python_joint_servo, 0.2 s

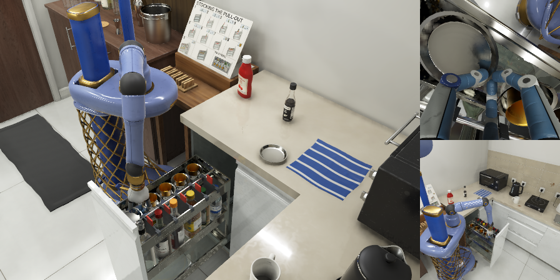R joints 53 77 -6 94 24 9 -147, 279 -373 223, -2 -4 -100, 36 93 -5, 7, tips 0 -12 145, 8 8 144, -9 9 145. Torso joints 578. Base. Camera 980 -1163 1480, -33 69 -65, 90 43 1
arm.servo_j([0.926, 1.336, -0.106, 1.644, 0.420, 0.150, -2.565])
arm.gripper.move(0.007)
arm.move_thumb(0.000, -0.012, 0.145)
arm.move_index(0.008, 0.008, 0.144)
arm.move_middle(-0.009, 0.009, 0.145)
torso.move(0.578)
base.move(0.000, 0.000, 0.000)

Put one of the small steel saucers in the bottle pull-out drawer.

arm.servo_j([0.927, 1.314, -0.107, 1.664, 0.416, 0.153, -2.563])
arm.gripper.move(0.008)
arm.move_index(0.009, 0.008, 0.144)
arm.move_middle(-0.008, 0.008, 0.145)
